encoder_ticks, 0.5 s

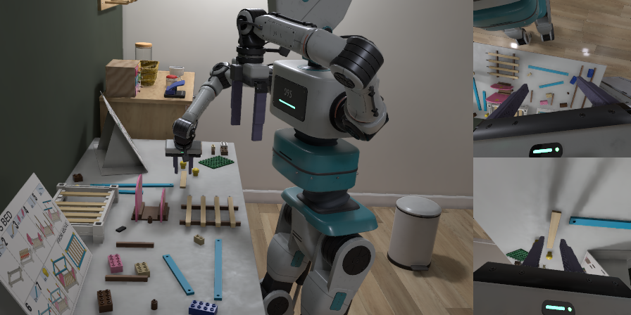R joints 74 74 -108 112 -125 92 -25, 303 -512 53, -18 -54 -82, 95 -30 0, 42. L joints 134 40 -98 111 129 -97 71, 340 152 418, 0 0 -100, 0 100 0, 128. Torso joints 389. Base. Camera 840 1293 772, -37 -87 -33, -93 37 6
2888,2890,814,3317,631,3095,1761,42,3578,2507,930,3315,3515,940,2857,128,389,0,0,2048

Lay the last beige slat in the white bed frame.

2854,2891,800,3276,607,3039,1753,42,3578,2507,930,3315,3515,940,2857,128,389,0,0,2048
